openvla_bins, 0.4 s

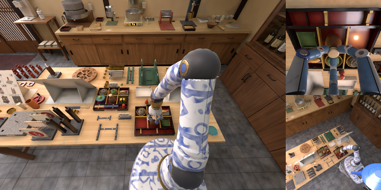R 82 163 801, 1 62 78, -87 -37 31, 26, tips 0 -21 146, 18 10 146, -18 11 147. Base. Camera 825, 0 -63 -77

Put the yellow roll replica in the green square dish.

128 122 121 128 128 128 59 128 125 128 131 129 129 125 129 128 128 128 128
